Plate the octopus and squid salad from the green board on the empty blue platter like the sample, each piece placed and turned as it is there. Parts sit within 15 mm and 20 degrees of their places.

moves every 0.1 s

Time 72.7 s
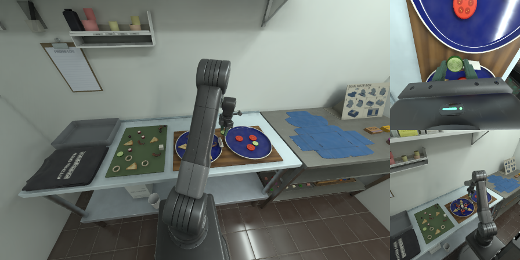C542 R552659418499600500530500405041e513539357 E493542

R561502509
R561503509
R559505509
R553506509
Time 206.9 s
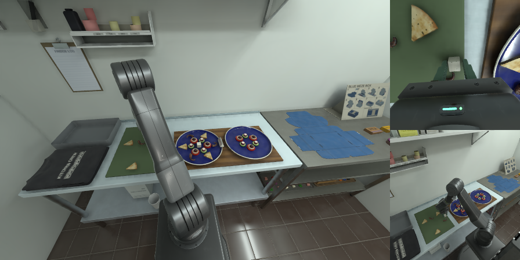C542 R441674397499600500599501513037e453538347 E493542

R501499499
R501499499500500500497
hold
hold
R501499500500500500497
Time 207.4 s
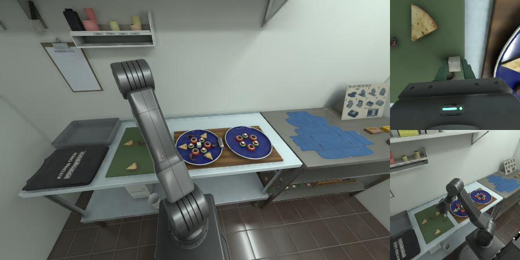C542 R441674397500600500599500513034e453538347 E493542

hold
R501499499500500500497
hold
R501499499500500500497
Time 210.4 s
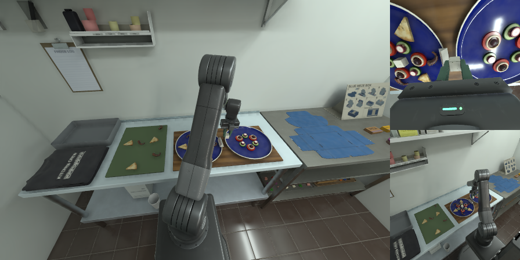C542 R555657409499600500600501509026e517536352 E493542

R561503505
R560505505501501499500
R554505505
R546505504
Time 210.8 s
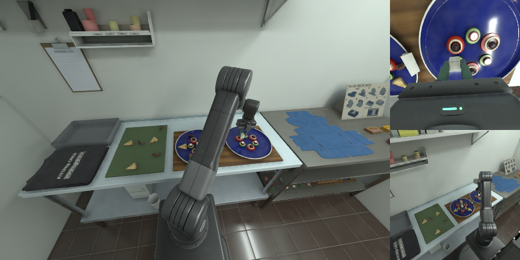C542 R582659411499600500600501508026e531546356 E493542

R534504502
R522502501500501500500
R510500501
R502500500500500499500
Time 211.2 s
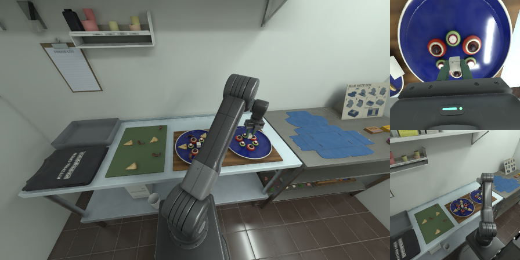C542 R593661412499600500600501507026e538552357 E493542

hold
hold
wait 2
R498498499
R497498499
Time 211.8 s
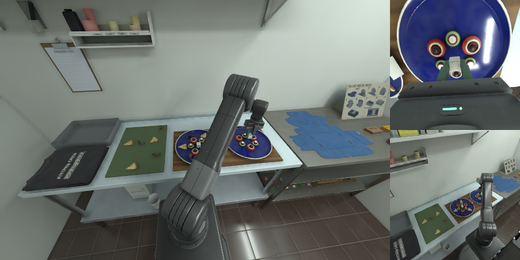C542 R593661412500600500600500507026e538552357 E493542

hold
hold
hold
R499510498
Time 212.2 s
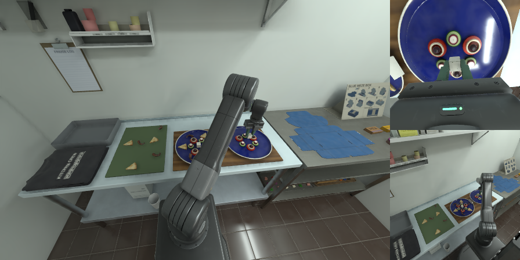C542 R592661413500600500600500507026e537551357 E493542

R499520498
R500521499
R499517499
R499512499
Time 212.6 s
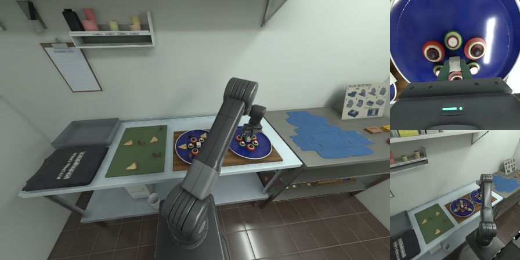C542 R592670412500600500600500507026e539556360 E493542

R499507499500500500508
R499503499
hold
hold
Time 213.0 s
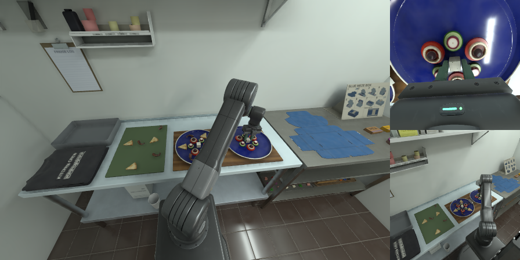C542 R592672412500600500600500507034e540557361 E493542

hold
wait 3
R499493499
R498486499
R492477497
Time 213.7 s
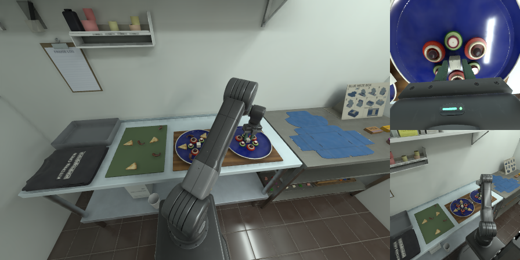C542 R592669412500600500600500507034e539555360 E493542

R483472494501500500524
R466475490501501500500
R450484485500503500500
R441492483499506500500
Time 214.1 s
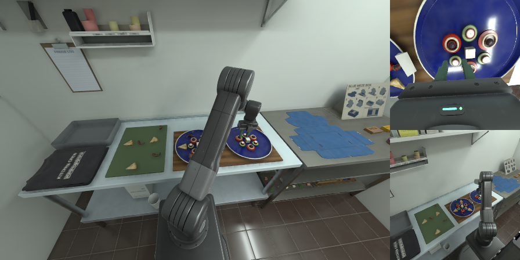C542 R578660408500600501600500505034e529543354 E493542

R439497482500507500500
R438499482500508500500
R438499481500509501500
R438499481500509501500
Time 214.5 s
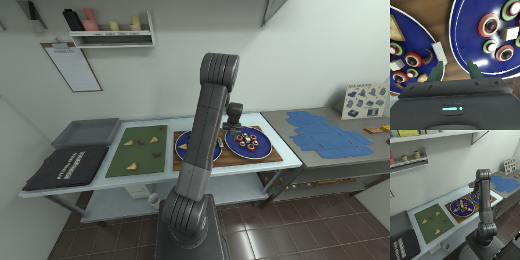C542 R551659401500600500600500493058e514533348 E493542

R438499482500509500500
R438499482500508500500
R438499482500508501500
R438499482500509501500
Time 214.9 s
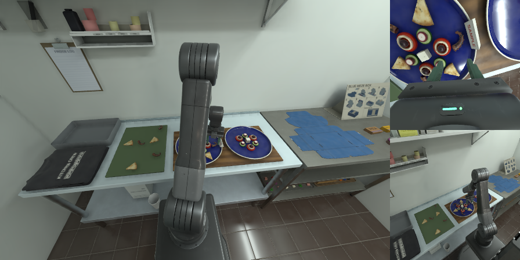C542 R524659393500600501598500479058e500526343 E493542

R438499482500509501500
R438499482500509501500
R439500482500509501500
R439500482500508501500
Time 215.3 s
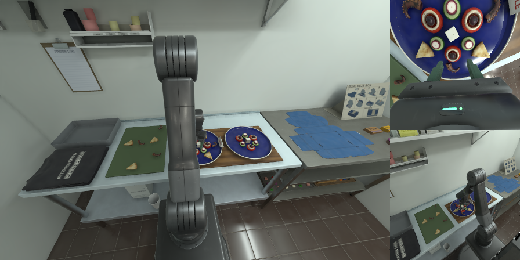C542 R497659385500600501594500466058e486522336 E493542

R438499482500508501500
R438499483499509501500
R438500483500509501500
R438500483500509501500
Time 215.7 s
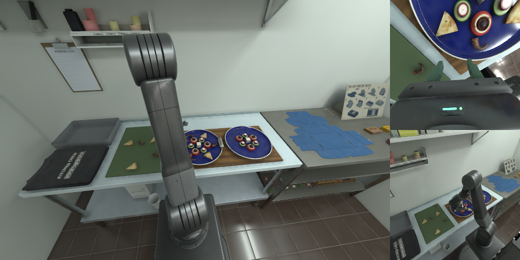C542 R469659377500600501589500453058e472521330 E493542

R438499483500508501500
R438499483500508501500
R438500483500509501500
R438500483499508501500
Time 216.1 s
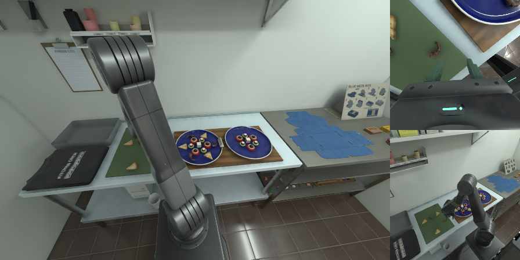C542 R442659369500600501581500442058e459521324 E493542

R438500483499507501500
R438504484500505501500
R441510484500503500500
R451519487
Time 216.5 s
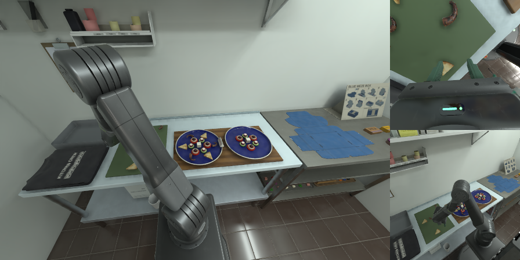C542 R416661361501600500576500436058e445526319 E493542

R463527491
R479526496
R493521499
R500512500
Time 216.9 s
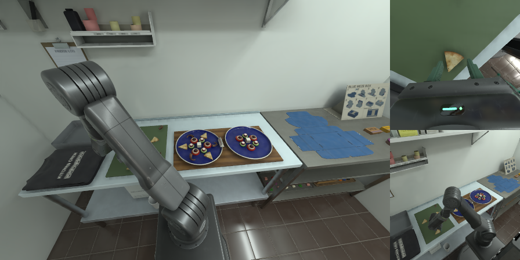C542 R405672359501600500576500435058e434534322 E493542

R501503500500500501500
hold
hold
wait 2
R502500500
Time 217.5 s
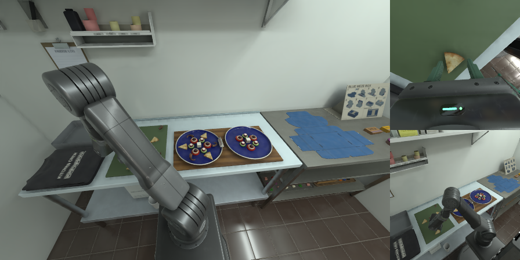C542 R405673359500600500576500435058e434534322 E493542

hold
hold
hold
R501504499
R501509499
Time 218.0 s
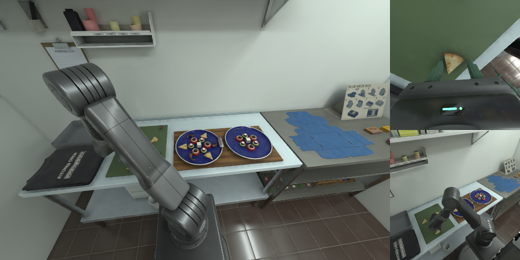C542 R405674359500600500576500435058e433535323 E493542

R501508500
R501505500
hold
hold
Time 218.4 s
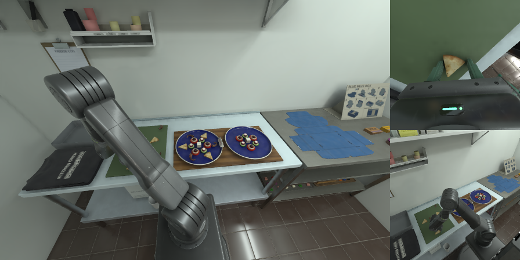C542 R405677359500600500576500435058e431536324 E493542

R501500500500500500497
R501500500500500500496
hold
R501499499
hold
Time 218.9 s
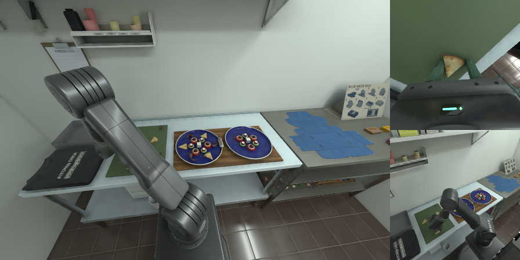C542 R405677359500600500576500435054e431536324 E493542

R501499499500500500497
hold
R501499500500500500497
hold
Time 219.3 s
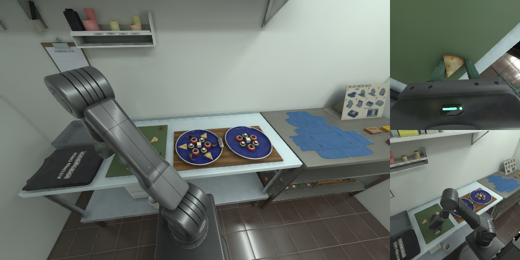C542 R405677359500600500576500435049e431536324 E493542

R501500500500500500497
hold
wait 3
R501494499
R501486499
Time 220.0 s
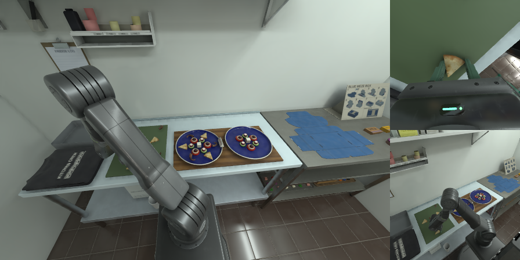C542 R406675359500600500576500435048e432536323 E493542

R503476500
R507468501
R521467504
R536472507500499501500
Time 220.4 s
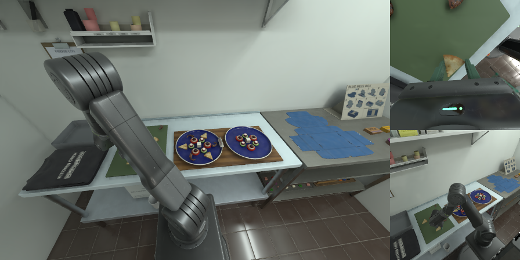C542 R412662361500600500577500436048e442528320 E493542

R549482510
R557492512500499500500
R559498513500498499500
R560500513500498499500
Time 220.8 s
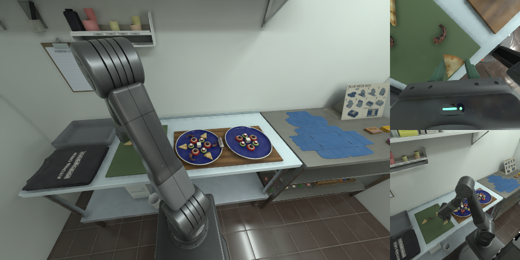C542 R436659366499600500578500437048e456522321 E493542

R561500513500498499500
R561500513501498500500
R560500513501498500500
R560500513500498499500
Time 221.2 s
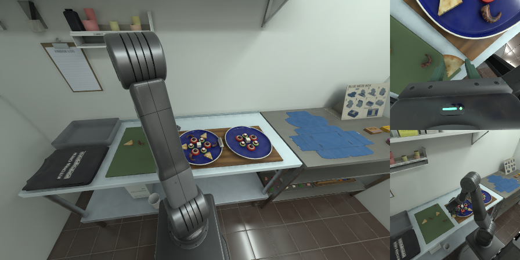C542 R462659372499600500580501440048e468520326 E493542

R560500513500498499500
R560500513500498499500
R561500513500498499500
R561500513500498499500
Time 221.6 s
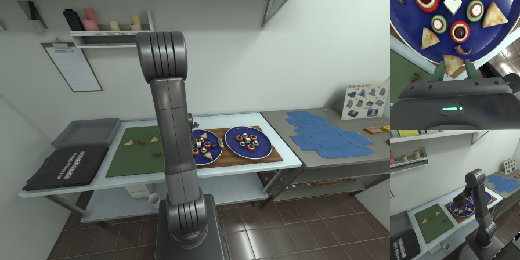C542 R489659378499600499581501442048e481520331 E493542

R560500513501498499500
R560500513501498499500
R560501513500498499500
R560501514500498499500
